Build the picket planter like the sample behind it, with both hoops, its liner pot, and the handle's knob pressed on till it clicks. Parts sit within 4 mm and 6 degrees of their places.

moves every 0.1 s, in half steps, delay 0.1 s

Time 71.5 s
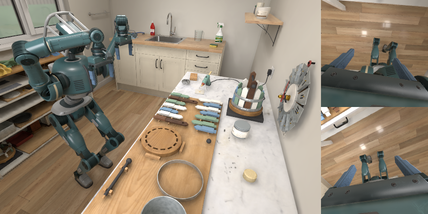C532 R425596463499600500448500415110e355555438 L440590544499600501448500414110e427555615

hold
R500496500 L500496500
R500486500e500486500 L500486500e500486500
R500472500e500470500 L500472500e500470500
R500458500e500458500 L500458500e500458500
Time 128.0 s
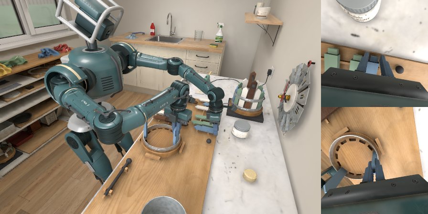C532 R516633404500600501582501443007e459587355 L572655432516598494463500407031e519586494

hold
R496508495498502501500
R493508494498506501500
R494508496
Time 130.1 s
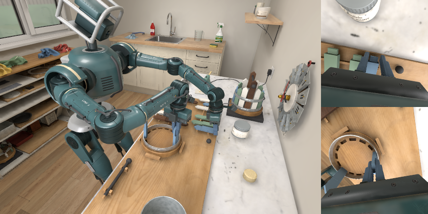C532 R516633405499600499582500443007e460587356 L572655432516598494462500407031e519586494

hold
R499508503504498500510 L500502500500500500480
R500508504502498499508
hold
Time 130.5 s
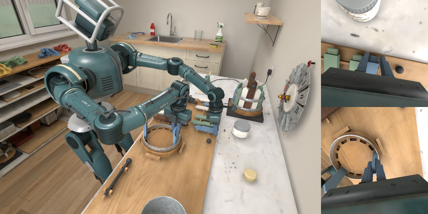C532 R516634405499600501583501444015e460588356 L572655432516598494463500407031e519586494

hold
hold
hold
hold
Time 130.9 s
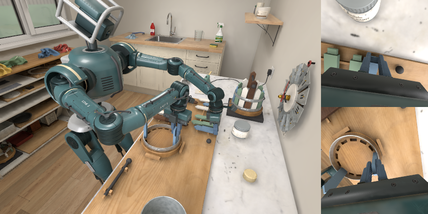C532 R516634405499600502583501444015e459588356 L572655432516598494463500407021e519586494

hold
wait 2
R500478500500500500509 L501474502
R501450502503502501500 L497446510498494505500
R502418510508512499500 L481430540493472516500
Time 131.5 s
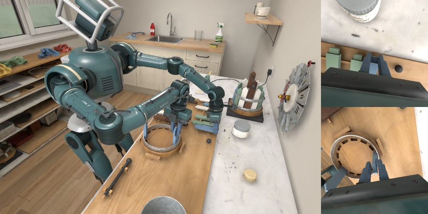C532 R516630405499600502583502444024e460586356 L572650432515599493464499407021e520584496

R504400522514528499500 L461432571488450530500
R507396540525548497500 L449438590484436541500e510470619
R508406555533566498500e503472503 L441444592479428547500e502478626
R510424558539574502500e500484500 L430454574480422548500
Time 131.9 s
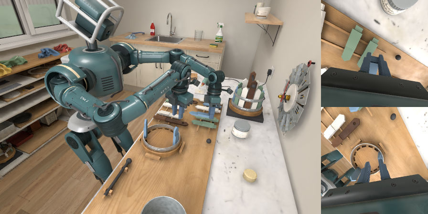C532 R518609413504598519561512421024e461579357 L563637449494599484508485402021e522577519

R512442560543574505500e497500497 L421464552480422548500
R511472560545572510500e496518495 L414480527480422548500
R511496560546572514500 L407490510478422549500
R512514558548568518500 L405494494478424549500
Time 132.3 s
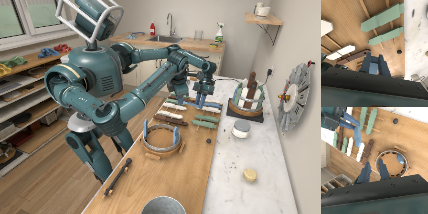C532 R520601426515589544512542410024e460582356 L545631456477589462565485426021e518579541

R510526554547562521500 L410498483481428546500
R508528542539548517500 L428502481486444536500
R505522530527532513500 L451502485489462526500
R503512514514516508500 L476502492494480513500
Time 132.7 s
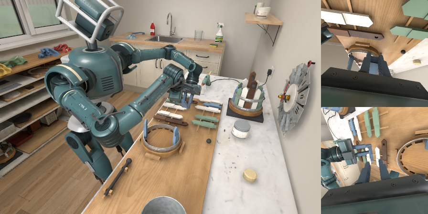C532 R522606435523577560475564427024e458592354 L530631453476578442592499460021e512583553

R502506506505506502500
L500500500500500500500
L500500500
R501502502
R504510509
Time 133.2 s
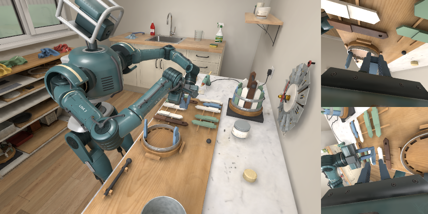C532 R522607435524576561472565430024e457593354 L529631453476577441593501463021e512583554

R507520517497500499500
R510532526
R512538530
R510534526
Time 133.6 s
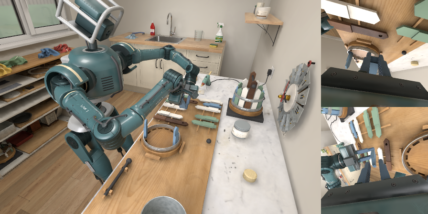C532 R524612440524576560473565429024e460595357 L529631453476577441593501463021e512583554

R507524519
R504512509
R501504504
hold
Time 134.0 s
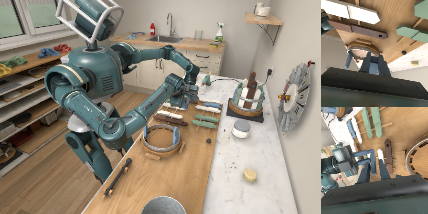C532 R525616443524576560473565429024e461597359 L529631453476577441593500463021e512583554

R500500500500502500476
hold
R500500500500500500500
hold
